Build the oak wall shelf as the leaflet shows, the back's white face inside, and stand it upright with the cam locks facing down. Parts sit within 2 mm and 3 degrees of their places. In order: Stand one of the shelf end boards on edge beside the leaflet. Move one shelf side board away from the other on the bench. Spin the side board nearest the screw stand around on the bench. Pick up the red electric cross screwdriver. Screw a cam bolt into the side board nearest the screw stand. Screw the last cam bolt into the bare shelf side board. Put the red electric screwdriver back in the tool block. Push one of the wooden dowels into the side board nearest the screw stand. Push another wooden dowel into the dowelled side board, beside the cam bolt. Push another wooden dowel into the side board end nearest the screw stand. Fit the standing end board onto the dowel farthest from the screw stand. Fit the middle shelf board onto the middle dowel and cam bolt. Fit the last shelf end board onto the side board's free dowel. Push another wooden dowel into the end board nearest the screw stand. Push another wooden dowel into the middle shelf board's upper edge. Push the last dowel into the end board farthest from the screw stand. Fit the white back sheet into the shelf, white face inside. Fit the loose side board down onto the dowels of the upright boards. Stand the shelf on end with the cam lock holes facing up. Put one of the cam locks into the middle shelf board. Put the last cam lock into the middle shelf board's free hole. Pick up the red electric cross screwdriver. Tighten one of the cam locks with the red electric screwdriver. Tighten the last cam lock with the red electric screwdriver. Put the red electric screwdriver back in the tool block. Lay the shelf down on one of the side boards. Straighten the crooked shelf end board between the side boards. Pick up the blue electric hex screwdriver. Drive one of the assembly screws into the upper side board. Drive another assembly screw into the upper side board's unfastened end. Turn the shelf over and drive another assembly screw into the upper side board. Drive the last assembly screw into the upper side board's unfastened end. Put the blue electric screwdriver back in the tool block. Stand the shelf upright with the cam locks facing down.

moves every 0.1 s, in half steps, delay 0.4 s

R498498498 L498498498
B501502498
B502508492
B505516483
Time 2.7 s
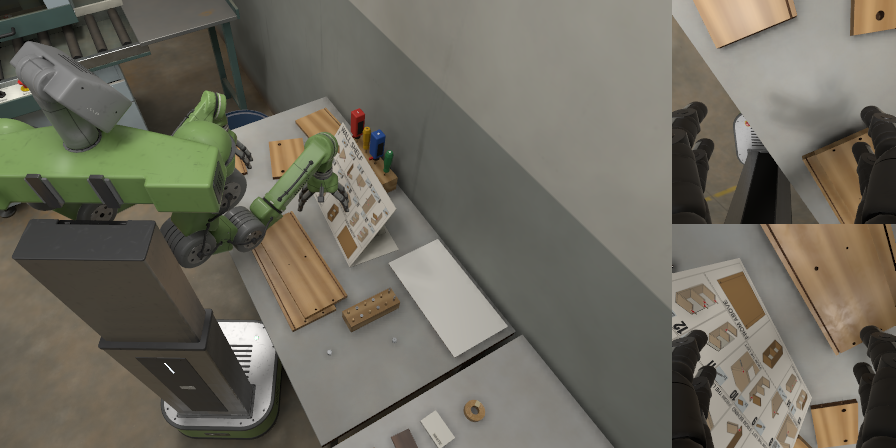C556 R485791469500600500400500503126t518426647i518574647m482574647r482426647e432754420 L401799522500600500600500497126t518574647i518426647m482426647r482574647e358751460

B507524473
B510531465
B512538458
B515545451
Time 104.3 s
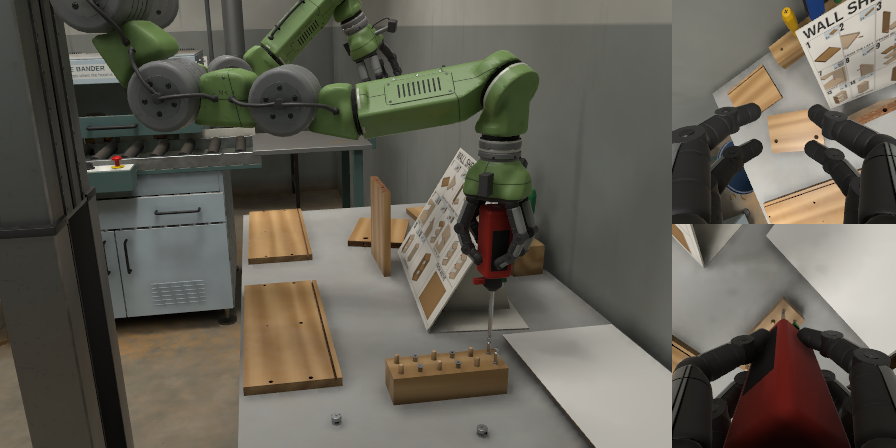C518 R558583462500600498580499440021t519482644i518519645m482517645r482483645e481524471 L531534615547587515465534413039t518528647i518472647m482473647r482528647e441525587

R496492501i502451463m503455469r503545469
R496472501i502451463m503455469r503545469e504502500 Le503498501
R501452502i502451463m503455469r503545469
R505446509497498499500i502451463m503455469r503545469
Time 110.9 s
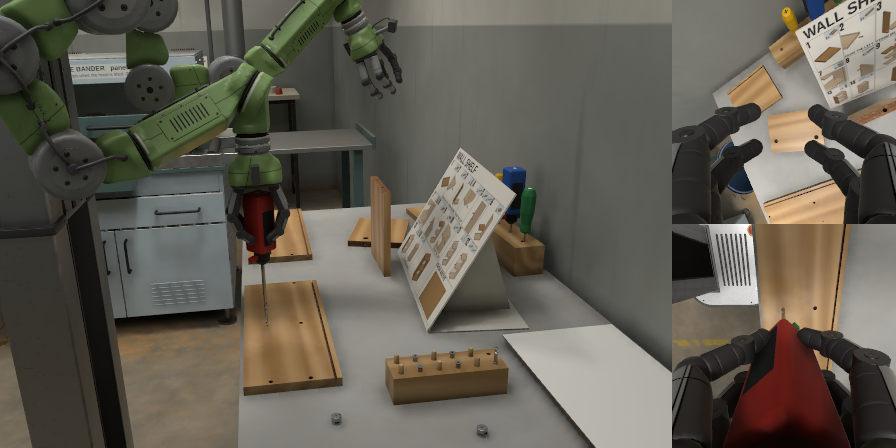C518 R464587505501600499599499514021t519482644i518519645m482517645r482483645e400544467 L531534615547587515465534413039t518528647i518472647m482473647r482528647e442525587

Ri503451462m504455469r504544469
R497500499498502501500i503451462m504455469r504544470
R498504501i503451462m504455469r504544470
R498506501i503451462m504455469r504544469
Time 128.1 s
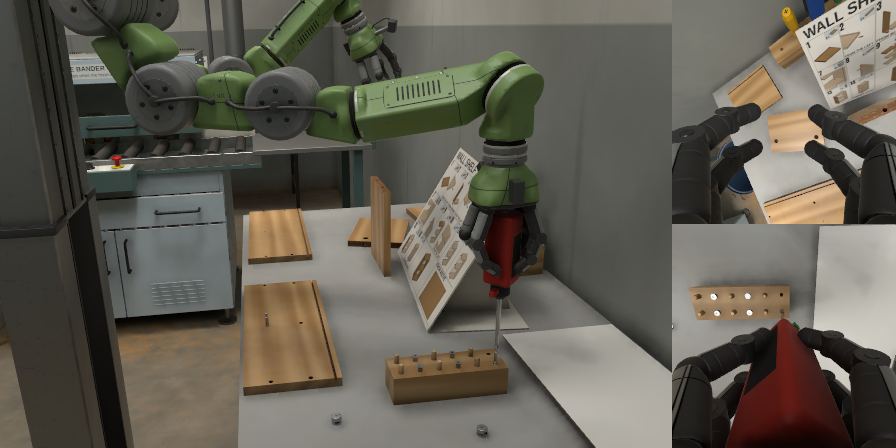C518 R559583454503600499599497514020t520483644i518519645m482517645r482484644e481524467 L531534615547587515465534413039t518528647i518472647m482473647r482528647e442525587

R498452494
R499460481
R501470470
R500482477
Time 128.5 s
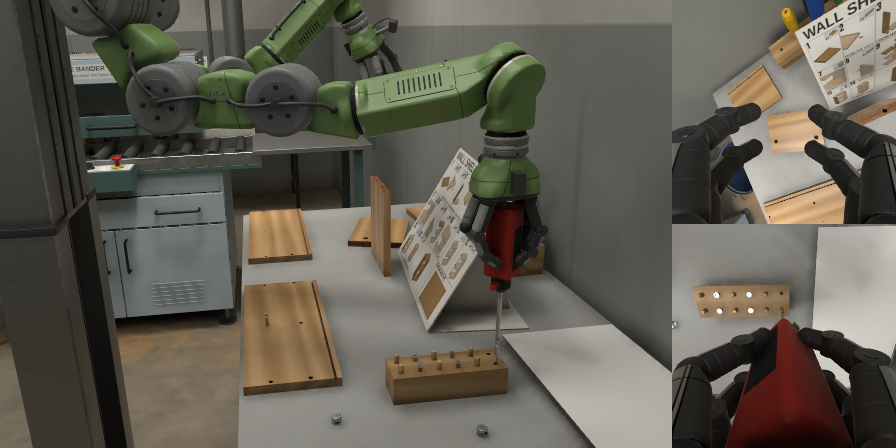C518 R559579454502600499599498514020t520483644i518519645m482517645r482484644e481523467 L531534614547587515465534413039t518528647i518472647m482473647r482528647e442525587

hold
hold
hold
hold
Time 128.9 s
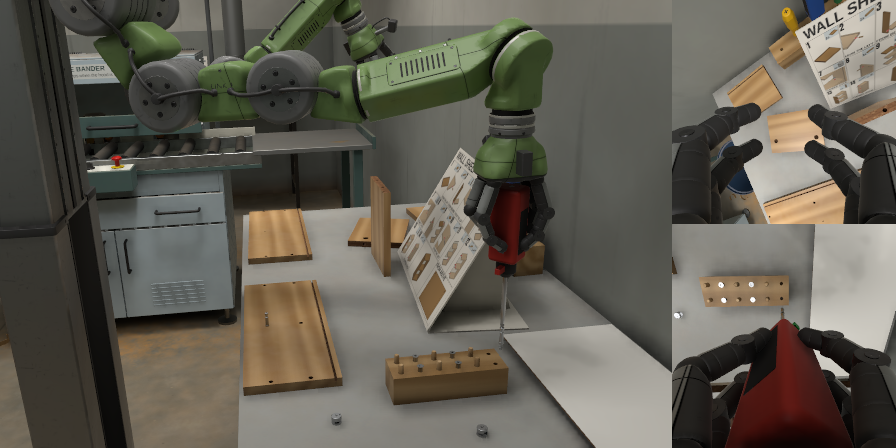C518 R560572449502600499599498514020t520483644i518519645m482517645r482484644e482518465 L531534615547587515465534413039t518528647i518472647m482473647r482528647e442525587

hold
R480492527501496497500
R465490554503492497500
R456488570504490499500
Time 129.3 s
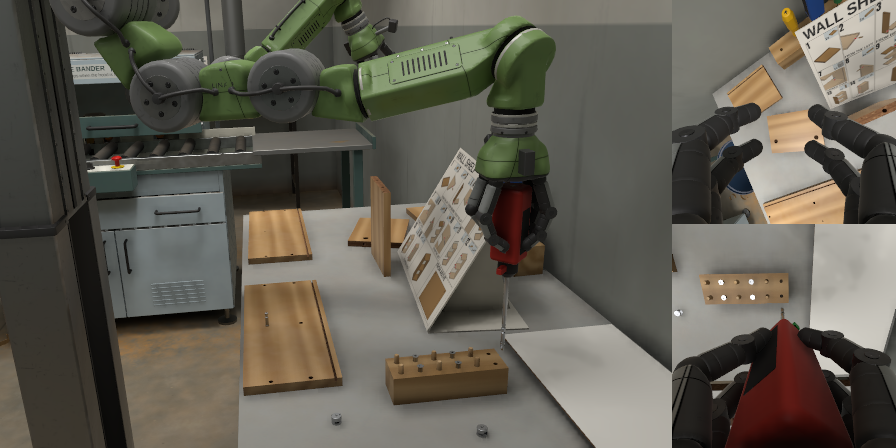C518 R560572449502600499599498514020t520483644i518519645m482517645r482484644e483518465 L531534614547587515465534413039t518528647i518472647m482473647r482528647e442525587

R454486571506490498500
R461490562506492498500
R469494548504494499500
R469494553502494499500
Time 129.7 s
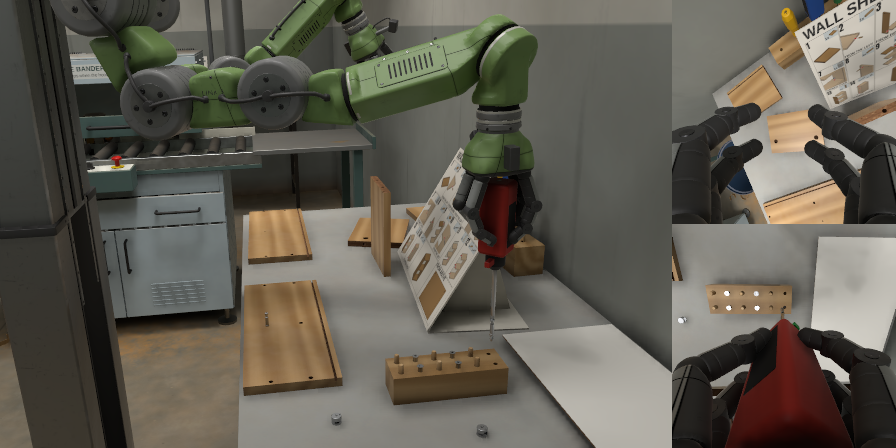C518 R556571456504600501598496517020t520483644i518519645m482517645r482484644e478520467 L531534614547587515465534413039t518528647i518472647m482473647r482528647e442525587

R462496564504492499500t498532482i501451465m501455467r501545467
R464494558504492499500
R467494549502494499500
R467496553502494499500
